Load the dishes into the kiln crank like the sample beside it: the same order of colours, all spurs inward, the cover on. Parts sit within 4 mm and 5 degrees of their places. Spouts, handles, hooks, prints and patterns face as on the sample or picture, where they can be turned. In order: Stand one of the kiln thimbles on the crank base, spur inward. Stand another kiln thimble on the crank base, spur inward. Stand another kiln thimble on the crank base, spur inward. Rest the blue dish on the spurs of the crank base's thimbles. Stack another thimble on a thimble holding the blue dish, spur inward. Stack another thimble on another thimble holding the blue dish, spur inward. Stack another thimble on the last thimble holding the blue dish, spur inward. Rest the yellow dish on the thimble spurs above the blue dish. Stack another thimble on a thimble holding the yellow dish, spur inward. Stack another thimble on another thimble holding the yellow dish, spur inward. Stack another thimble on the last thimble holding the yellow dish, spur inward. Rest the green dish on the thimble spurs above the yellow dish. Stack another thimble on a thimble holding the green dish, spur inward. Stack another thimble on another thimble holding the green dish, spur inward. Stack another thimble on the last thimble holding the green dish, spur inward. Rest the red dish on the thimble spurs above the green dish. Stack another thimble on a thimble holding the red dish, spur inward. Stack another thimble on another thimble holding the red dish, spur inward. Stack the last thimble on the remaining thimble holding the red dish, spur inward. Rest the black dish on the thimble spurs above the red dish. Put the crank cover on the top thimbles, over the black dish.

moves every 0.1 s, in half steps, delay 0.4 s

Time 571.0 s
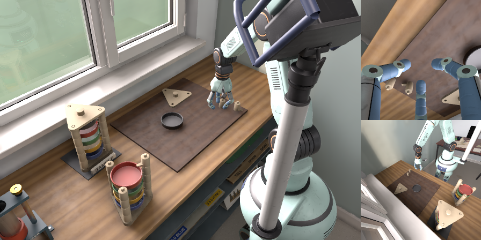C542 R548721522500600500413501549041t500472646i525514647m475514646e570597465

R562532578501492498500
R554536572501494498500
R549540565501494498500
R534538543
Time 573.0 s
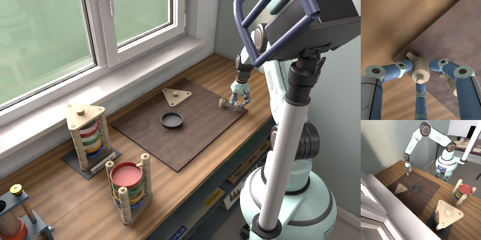C542 R577751559500600500407500537033t500476646i521512647m479513646e580626498

Rt500517492i478487486m522487487
Rt500523488i472484481m528484481
Ri473485482
R500496500
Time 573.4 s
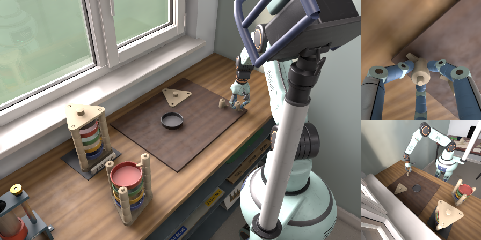C542 R577751559500600500407500537027t500478647i518510647m481511647e580626498

R500478500
R498456499t500521489
R494432495
R486418485
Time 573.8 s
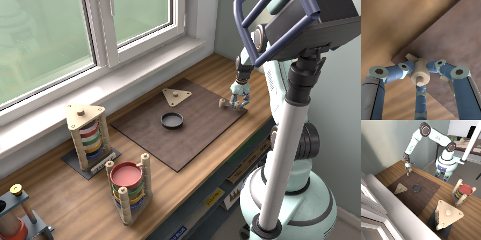C542 R577751559500600500407500537024t500480646i516509646m482510646e580626498

R467416468500498500500
R447426448
R434444436500496500500
R428456431
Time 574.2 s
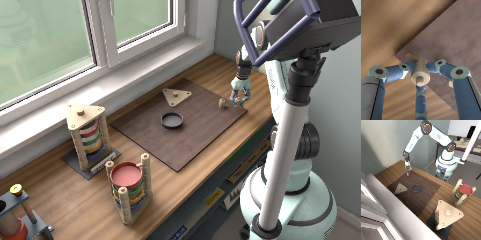C542 R576745558500600501407500537024t500480646i516509646m482511646e580621494

R425466428497498500500
R424470425497498500500
R424470425500496500500
R423470427
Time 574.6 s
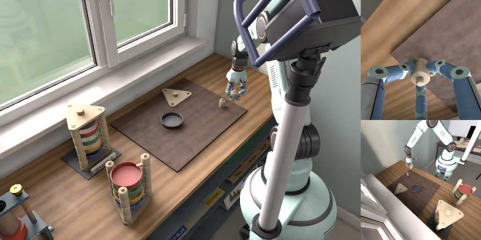C542 R566726548500600501406500535024t500480646i516509646m482511646e576608482

R422470426499498502500
R423470424499496502500
R424470425i473487482m526484482
R423470427499498502500
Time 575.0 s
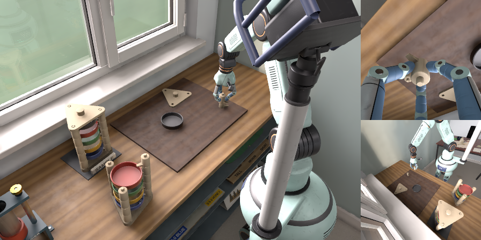C542 R551720534500600501406500534024t500480646i516509646m482511646e570599469

R423470427499498502500
R423470424497496500500
R423470424
R422468426499498502500
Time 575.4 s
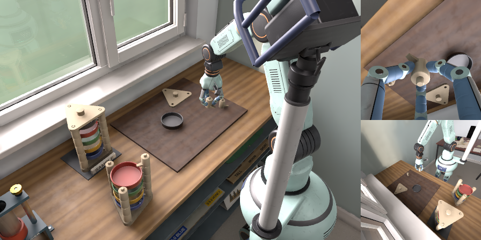C542 R534713517500600502405500532024t500480646i516509646m482511646e566594457

R425470428500496500500
R423470427
R423470427499498502500
R423470427
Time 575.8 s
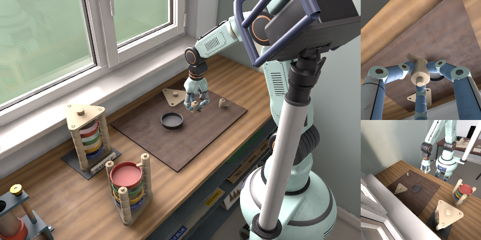C542 R518707500501600501404500530024t500480646i516509646m482510646e563591448

R424470425499496502500
R424472425
R423472424499498502500
R422476426499498502500
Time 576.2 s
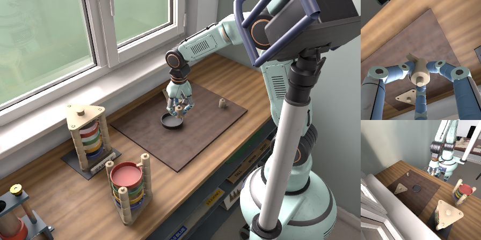C542 R499699482501600502404501527024t500480646i516509646m482510646e560590441

R422480426499496502500
R421484423
R421488423500498500500
R421490423500498500500
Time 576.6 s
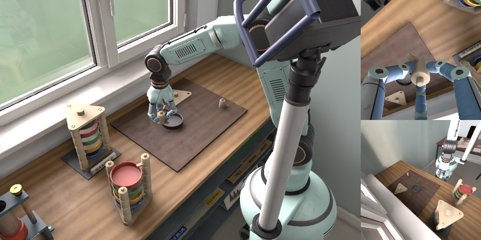C542 R482693466501600502403500525024t500480646i516509646m482510646e554592436

R421496423499496502500
R423500424
R426508430499498502500
R432516435500498500500
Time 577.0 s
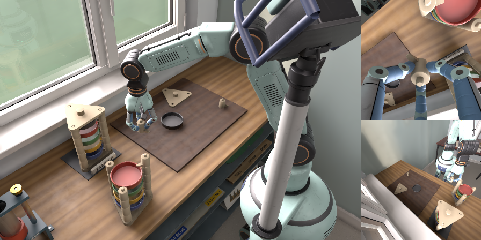C542 R465689449501600502403501523024t500480646i516509646m482510646e544596432

R453522453
R473526473
R489516491
hold
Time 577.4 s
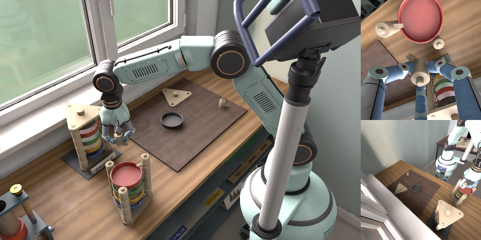C542 R447689432501600502402501521024t500480646i516509646m482510646e531605426

hold
R499516502
R497532500
R497540500
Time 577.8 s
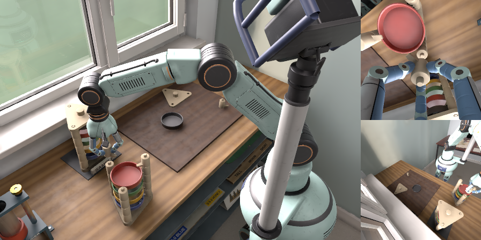C542 R440694425502600502402501521024t500480646i516509646m482510646e524611423

R499538502
R502530501
R500520500
R500518500
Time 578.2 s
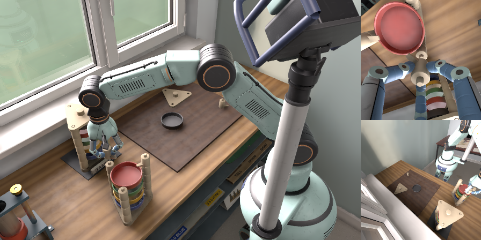C542 R440697425501600502402501521024t500480646i516509646m482510646e523612423

R500516500
R500508500
Rt500521488i474486483
R500500500
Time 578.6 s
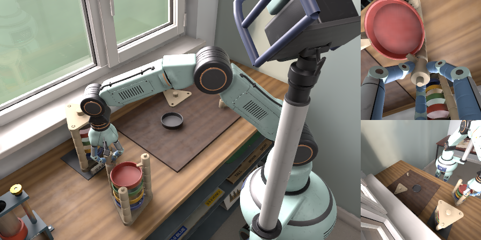C542 R440704425501600502402501521024t500480646i516509646m482510646e521614424

hold
Rt500516492i480489488m521487487
R500502500t500506498i493496497m508495497
Rt500499500i501500500m499500500
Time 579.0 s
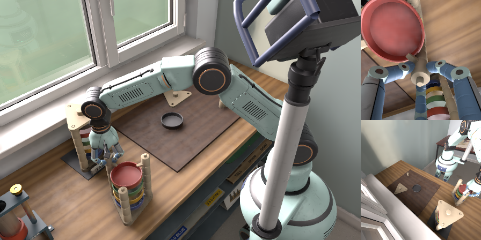C542 R440706425501600502402501521023t500480646i516509646m482510646e521614424

Rt500497500i502501500m497501500
R500498500t500495500i504502500m496502500
R500480500t500493500i507504500m495503500
R502460501
R508450509
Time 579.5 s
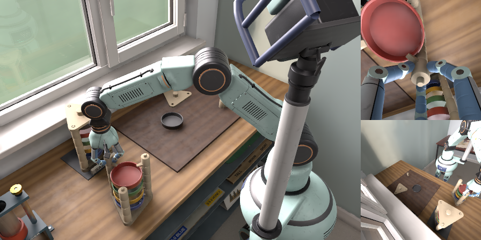C542 R440706425501600502402500521026t500479646i517510646m481511646e521614424

R517448520500498500500
R535458542500496500500
R554472563498492499500
R563486577498492499500
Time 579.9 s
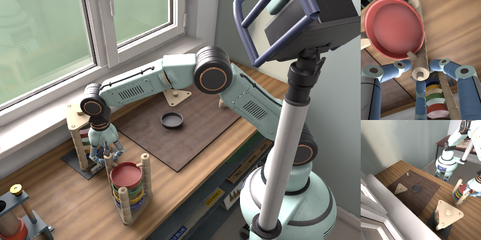C542 R440702426501600502402501521039t500472646i523513646m476514646e522613424

R567498581500492500500
R566508579500490500500t500500501
R567512581501490498500
R566514579501490498500
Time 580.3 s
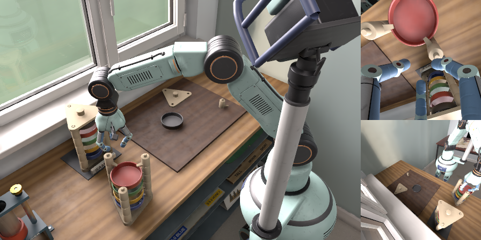C542 R447693434501600502402500518042t500471646i525514646m475514646e530606427

R566516577501492498500
R566522577501492498500
R566524579500490500500
R564526578500490500500
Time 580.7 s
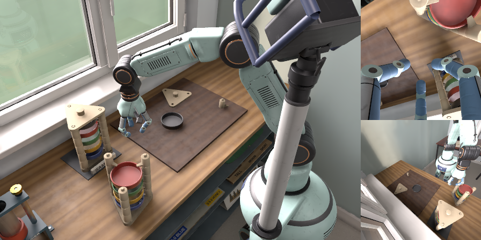C542 R460694450500600501401500511042t500471646i525514646m475514646e540599434

R567528578501490498500
R567530578501492498500
R566530579501492498500
R566530577501490498500
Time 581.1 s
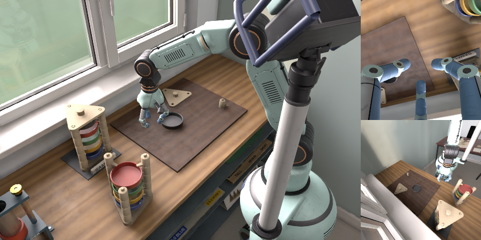C542 R477699469500600501400500503042t500471647i525514646m475514646e548595440

R567530578500490500500
R566528577500492500500
R566528579501490498500
R564528578501490498500
